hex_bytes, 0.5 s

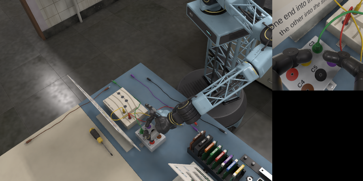R -96 1083 639, -74 66 14, 19 1 98, 18, tips 0 -22 158, 30 124 157, 0 19 160, -30 125 156. Base. Camera 1157, -10 77 63, 99 13 0

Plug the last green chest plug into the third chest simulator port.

80D6BB59E8188027C5E22800800800800800800800800800800800800800800800
